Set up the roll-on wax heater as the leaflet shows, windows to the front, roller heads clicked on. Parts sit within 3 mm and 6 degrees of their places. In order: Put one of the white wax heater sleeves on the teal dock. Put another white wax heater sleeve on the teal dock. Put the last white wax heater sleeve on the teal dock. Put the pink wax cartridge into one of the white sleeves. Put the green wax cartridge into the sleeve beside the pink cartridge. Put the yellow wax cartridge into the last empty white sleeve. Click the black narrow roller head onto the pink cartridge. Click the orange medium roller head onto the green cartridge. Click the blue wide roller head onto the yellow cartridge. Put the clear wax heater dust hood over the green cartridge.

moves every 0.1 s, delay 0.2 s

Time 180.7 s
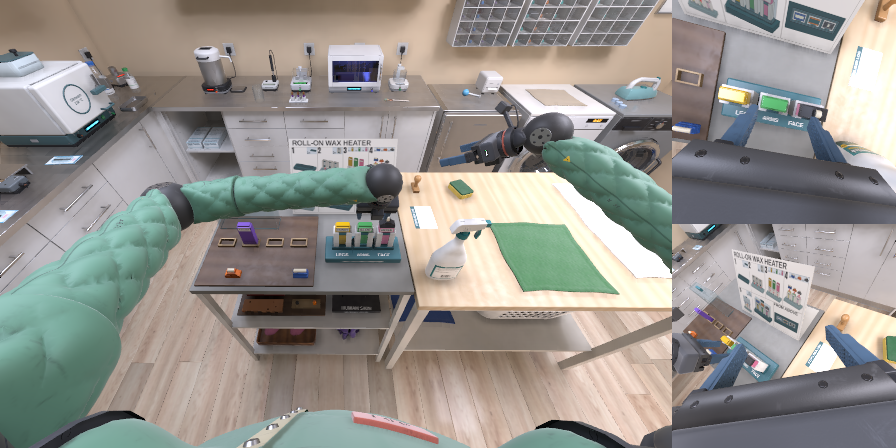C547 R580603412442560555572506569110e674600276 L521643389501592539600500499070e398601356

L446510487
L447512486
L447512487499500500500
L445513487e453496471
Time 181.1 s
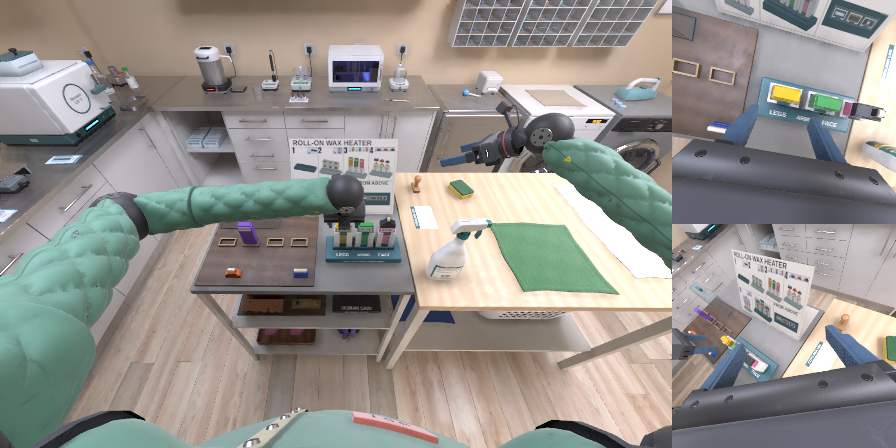C547 R581603412442560555572506569110e674600276 L500648384501592539600500499070e377601348

L446513487e455493470
L446514487
L446514487
L446514487
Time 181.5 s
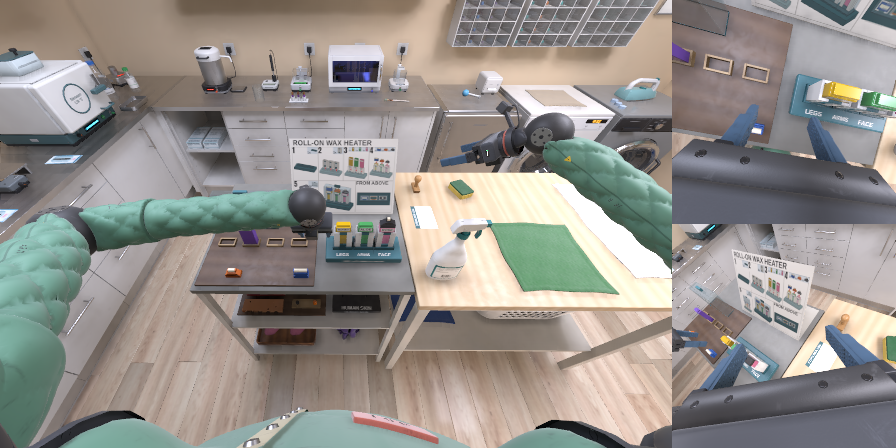C547 R581603413442560555572506569110e675600276 L478653379501592538600499499070e356600335

L448514487e461489464
L447514487e463486463
L447514487e465486461
L447515487e467486460
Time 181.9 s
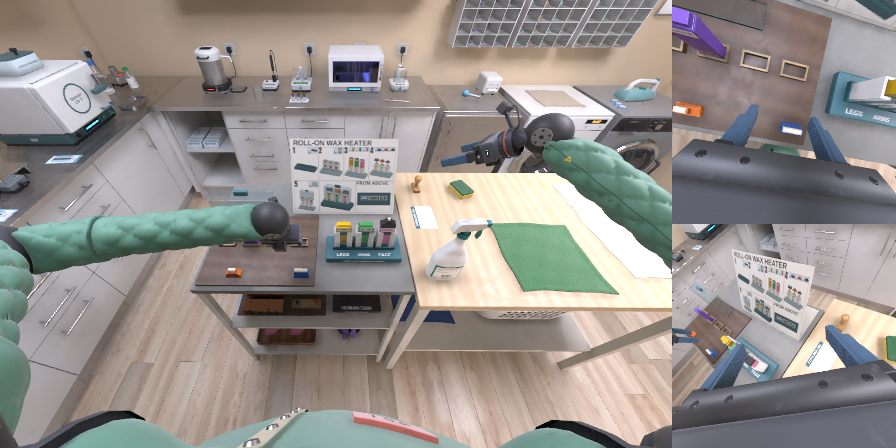C547 R582603413442560555572506569110e675600276 L456660375501593538600500498070e338596319

L446516487
L446516487
L447516487
L448517488
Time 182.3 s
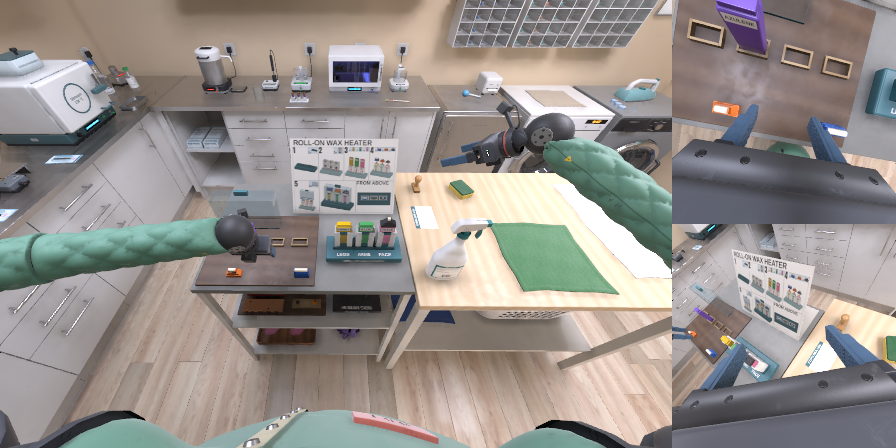C547 R582603413442560555572506569110e675600276 L435666370501593538600500498070e323590301

L450519489e482483467
L462518493
L477515496
L490509497
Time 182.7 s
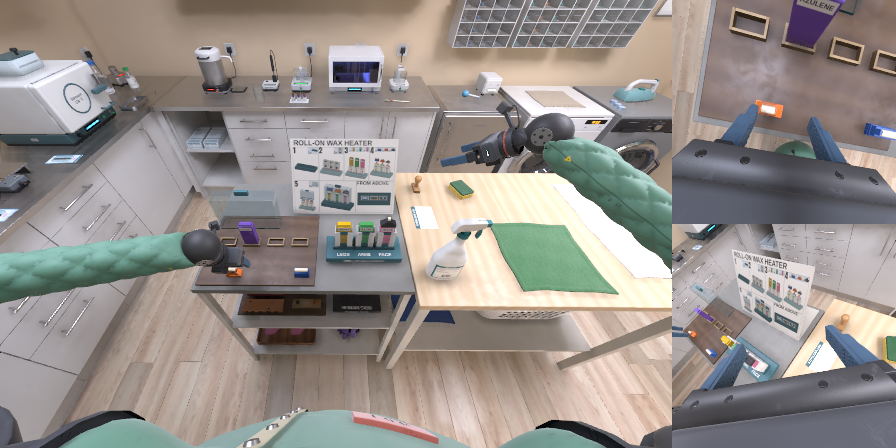C547 R582603413442560555572506569110e675601277 L414674366501593538600500499070e312583284

hold
hold
hold
hold
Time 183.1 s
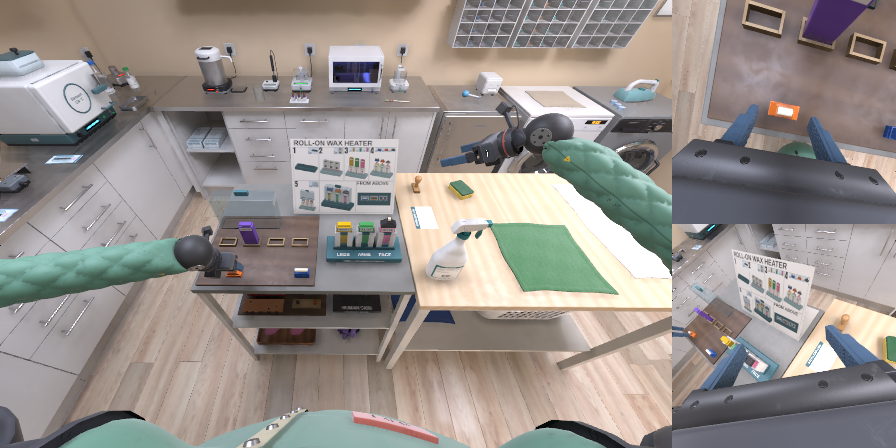C547 R582603413442560555572506569110e675601277 L410678365501593538600499498070e311581280

hold
hold
L501499500
hold
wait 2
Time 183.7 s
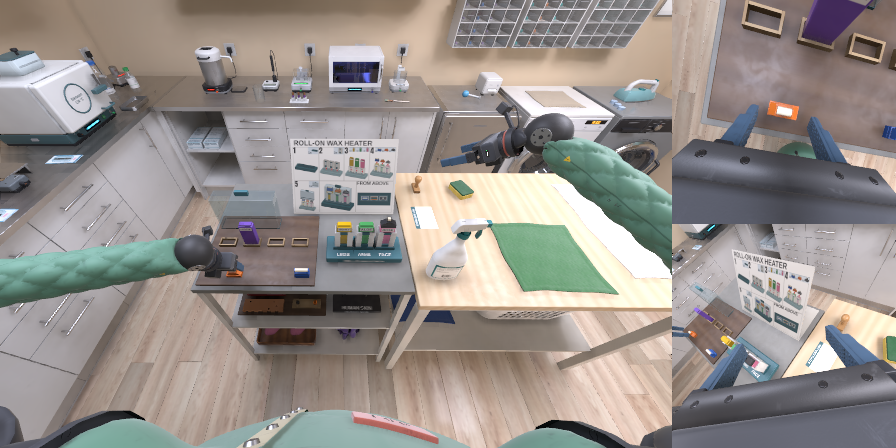C547 R582603413442560555572506569110e675601277 L410678366501593538600499499070e311581280

hold
L500507501500501501500
L501516502
L501522503
L500520503
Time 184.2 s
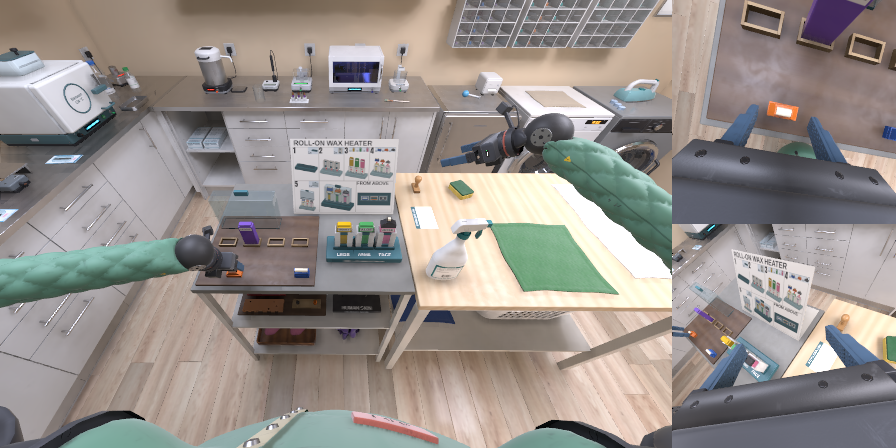C547 R582603413442560555572506569110e675601277 L410679366501593538600500498070e311582281

L500514502
L500507501
L499502500
hold
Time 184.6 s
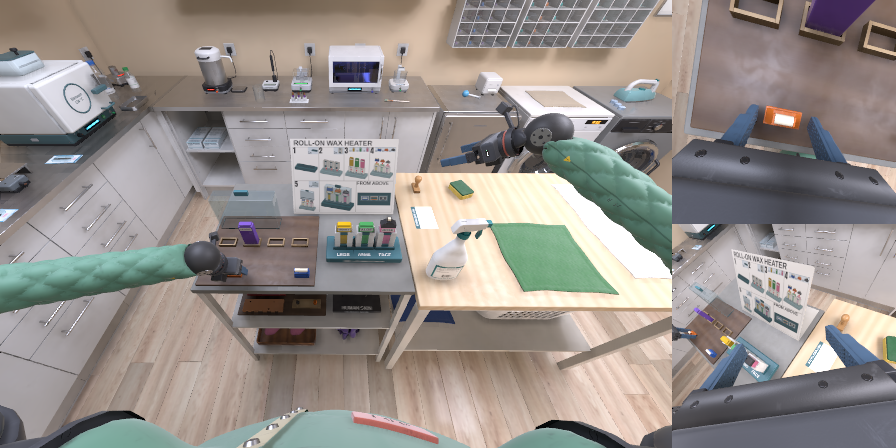C547 R582603413442560555572506569110e675601276 L411687367501593537600500498070e313586283

L500499498
L500499499500500500469
L500499499
hold
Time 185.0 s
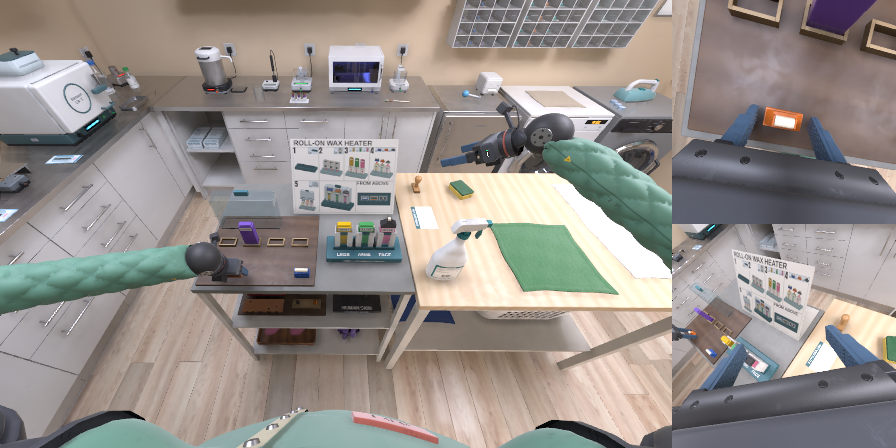C547 R582603413442560555572506569110e675601276 L410688368501593538600500498070e313587283

hold
hold
hold
L501490499
L503480500e500492506
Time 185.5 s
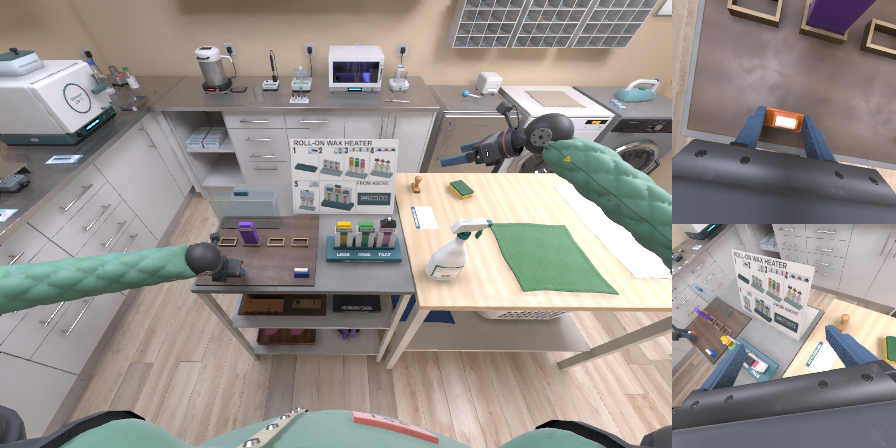C547 R582603413442560555572506569110e675601276 L411688368501593538600500498050e313587283

L512470502
L522465505
L534464507
L542467510
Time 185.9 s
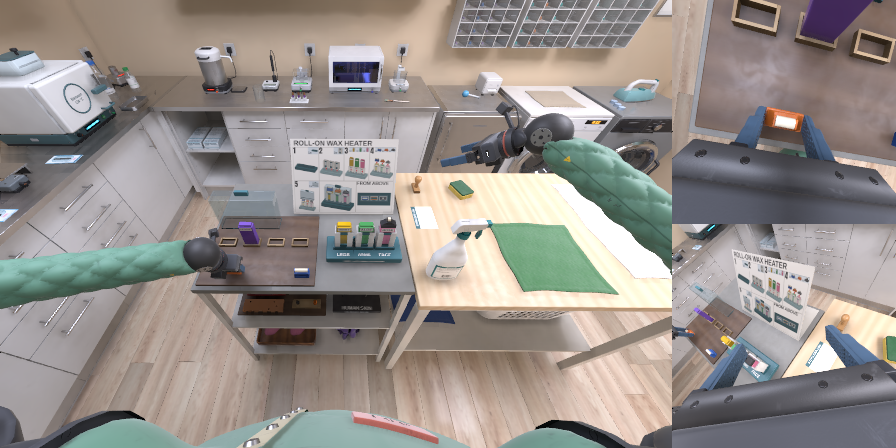C547 R582603413442560555572506569110e675601276 L412681368501593538600500498050e313584284

L548472511e524514542
L549475511e527513545
L550478511e531514546
L551479511500499499500e534515546
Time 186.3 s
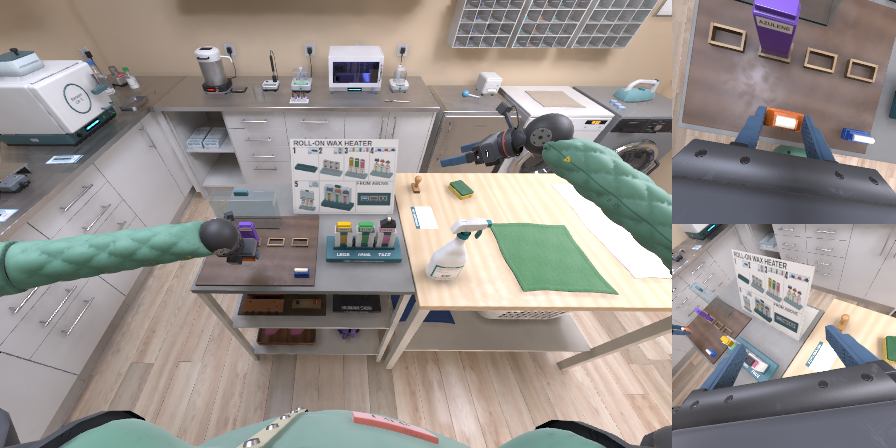C547 R582604413442560555572506569110e675601277 L429668372501593538600500498050e319587296

L552481511e538515546
L552483511500500500500e541515546
L552484512e543513545
L551485512e543512542
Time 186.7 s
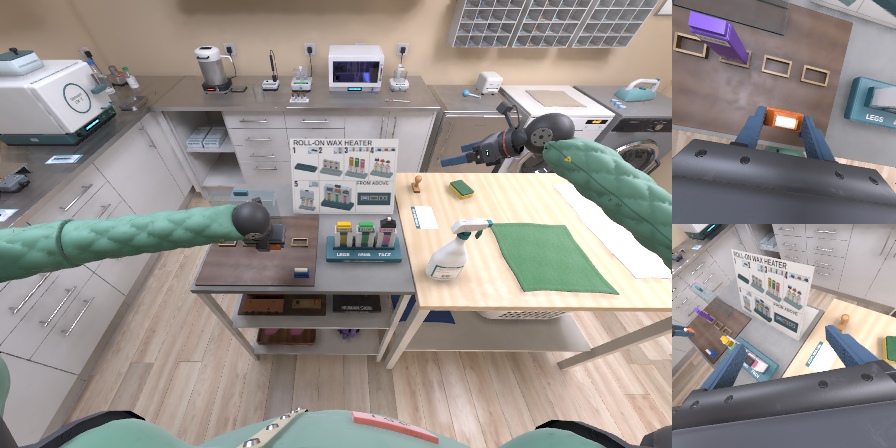C547 R582603413442560555572506569110e675600276 L450660377501593537600500499050e331592313

L552485512e547511541
L552486512e548509539
L552487512e550507537
L553487512e551507535
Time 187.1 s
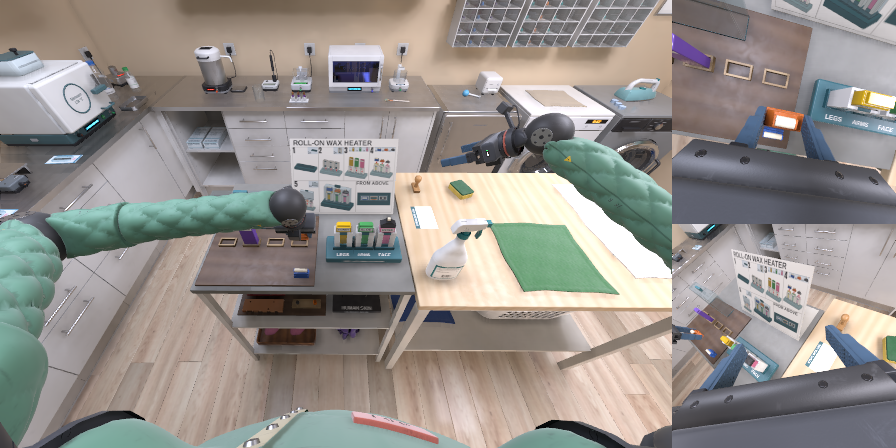C547 R582603413442560555572506569110e675600276 L471654382500593537600500498050e349597330

L553488512e553506533
L551489511e552505529
L552491512e554504527
L551494511e553503524
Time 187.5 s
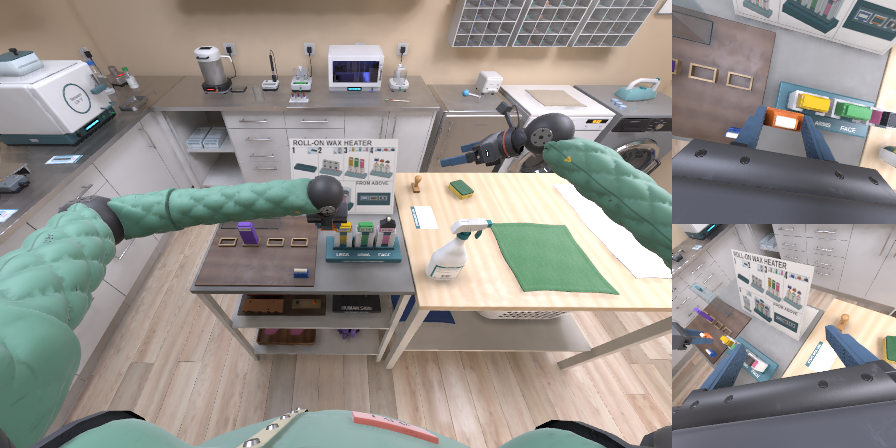C547 R581603413442560555572506569110e675600276 L493649387500593537600500498050e369599344

L546498510
L538503509
L523508505
L510510501
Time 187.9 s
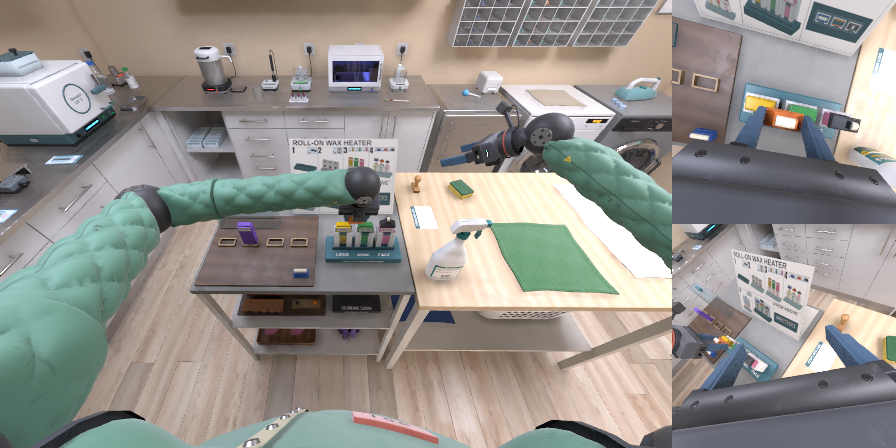C547 R581603412442560555572506569110e674600276 L514647392500593537600501498050e389600354

L501506499
hold
hold
hold
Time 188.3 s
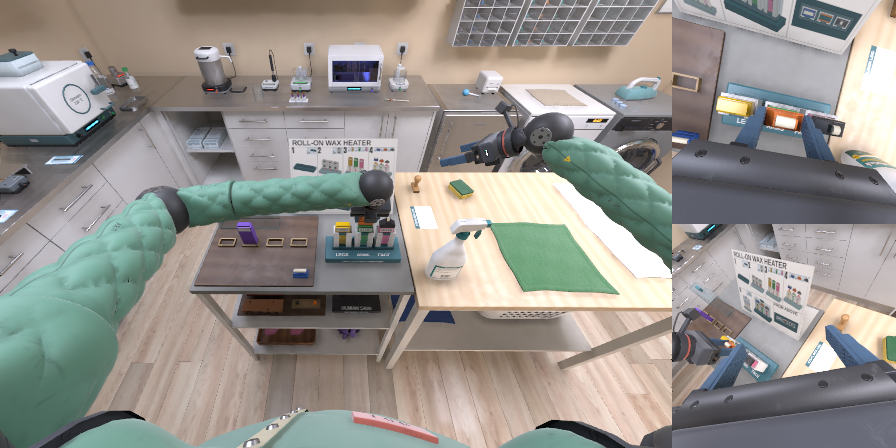C547 R580603412442560555572506569110e674600276 L521651394500593537600500498050e395603355

L500499499
hold
hold
hold
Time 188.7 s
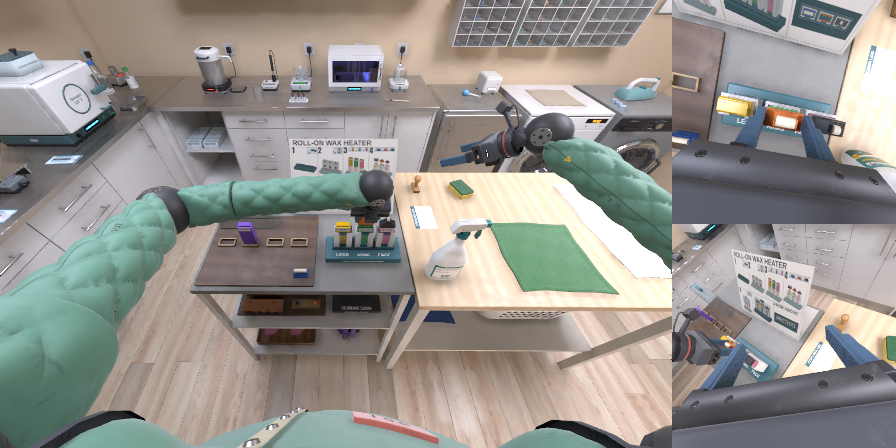C547 R581603412442560555572506569110e674600276 L521651394500593537600500498050e396603355

L497498499
L497498498
hold
hold
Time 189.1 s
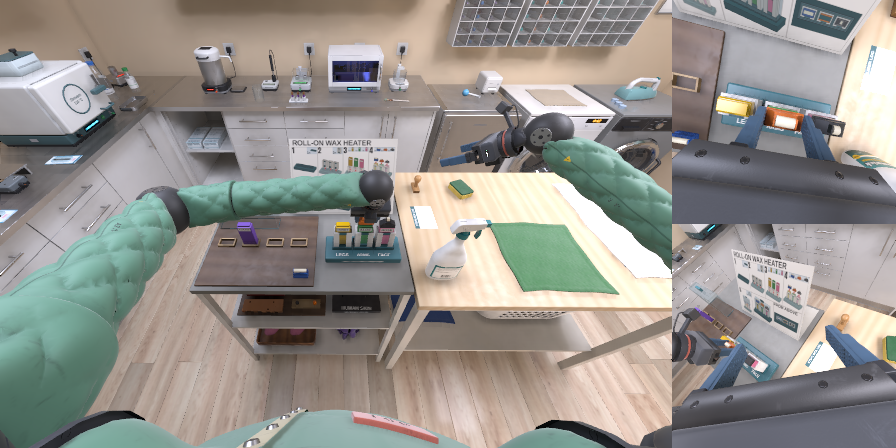C547 R581603412442560555572506569110e674600276 L521651394500593537600500498050e395603355

hold
L499501500500499500500
L499503500
L499506499
L499506499
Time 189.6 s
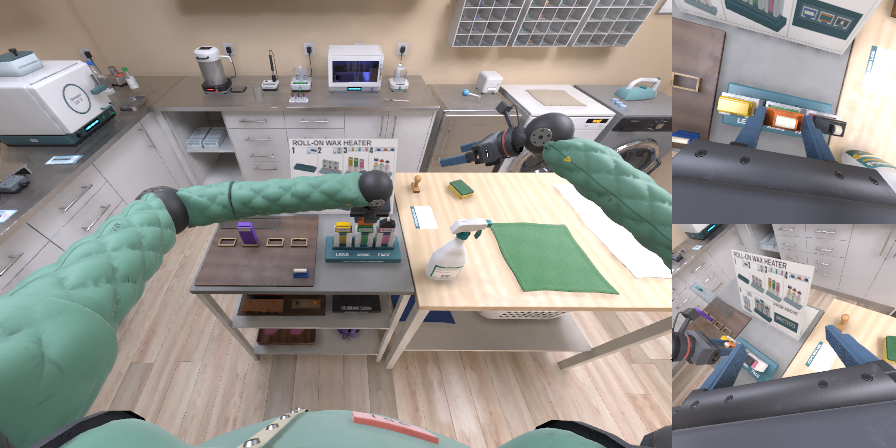C547 R581603412442560555572506569110e674600276 L520651394500593537600500499050e395603355

L499507499
L499508499
L499510498
L499512499
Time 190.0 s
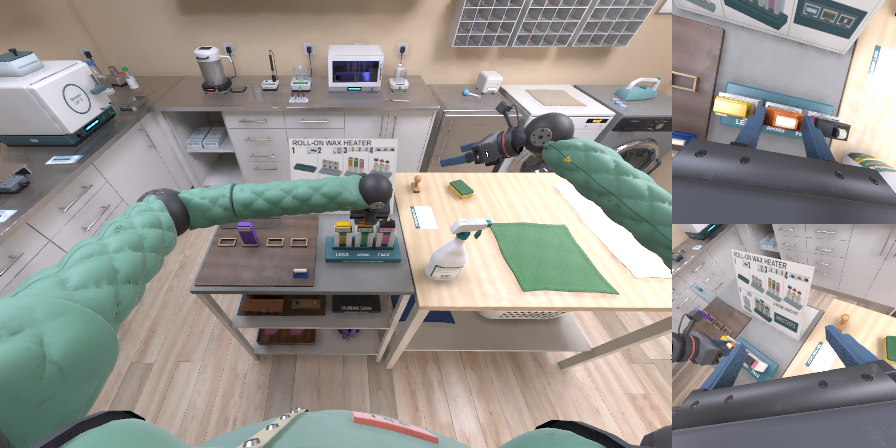C547 R581603412442560555572506569110e674600276 L521654394500593537600500499050e395604354

hold
hold
L499504499
L499500499
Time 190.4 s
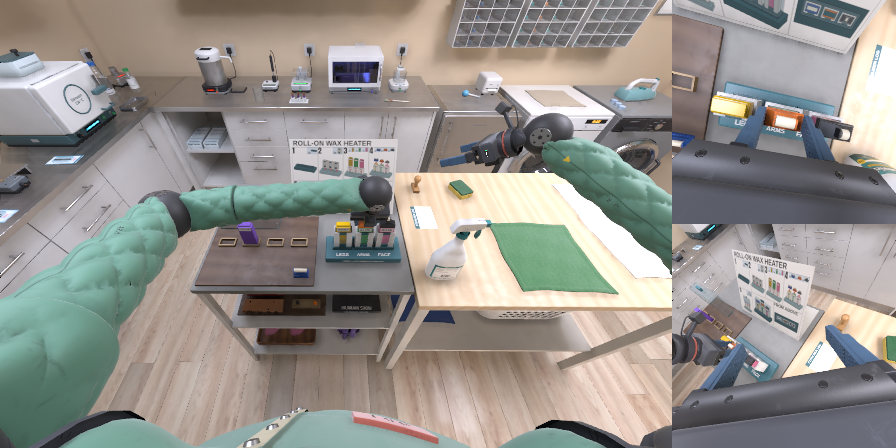C547 R581603413442560555572506569110e674601277 L521655395500592538600500499050e396605355

L499497499
L499494499
L499494498
hold
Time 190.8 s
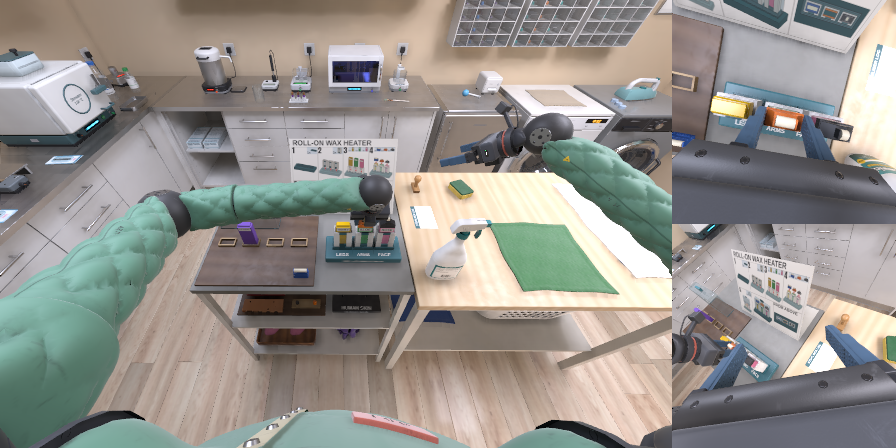C547 R581604413442560555572507569110e674601276 L521655394500593537600500499050e396605354

hold
hold
hold
L499500499
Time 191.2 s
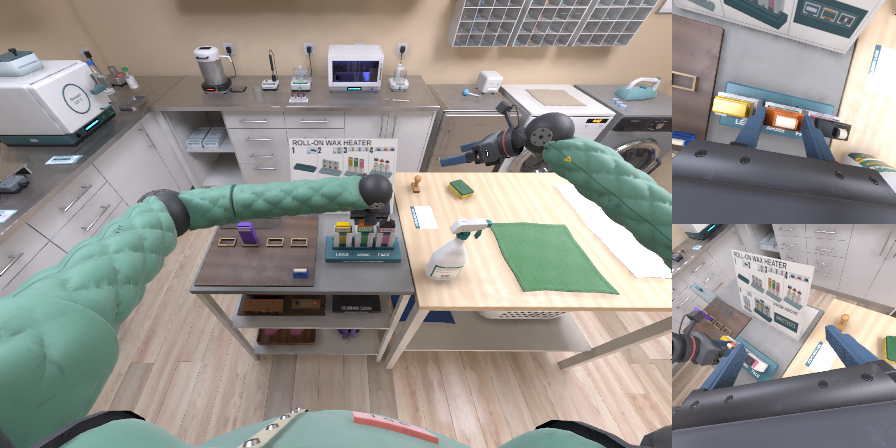C547 R581603412442560555572506569110e674600276 L521654394500593537600500499050e395605354

L499501499
L499501498
L499500498500500500511
hold
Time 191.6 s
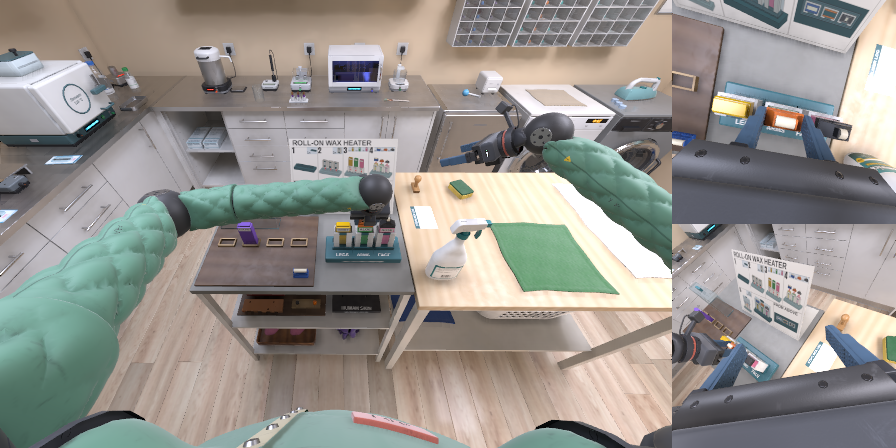C547 R581603412442560555572506569110e674600276 L521655394500593537600500499050e395605354

hold
hold
L499497499
L499490499
